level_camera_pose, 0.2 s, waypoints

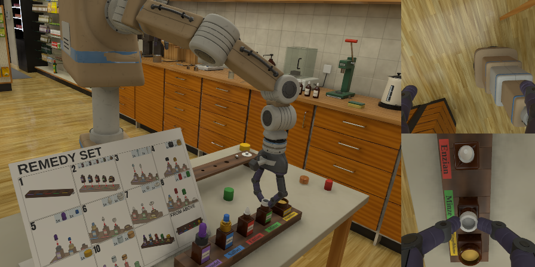R 209 453 783, 0 100 0, -63 0 78, 16, tips 0 -16 145, 0 17 145. L -186 129 1643, 0 100 0, 47 0 -88, 126, tips 0 75 146, 0 -74 147. Base. Camera 547, 2 33 94, 100 -6 0
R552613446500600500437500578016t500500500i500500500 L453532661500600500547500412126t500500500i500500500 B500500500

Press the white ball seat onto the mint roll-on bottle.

R552613446500600500437500578001t500525488i500465481
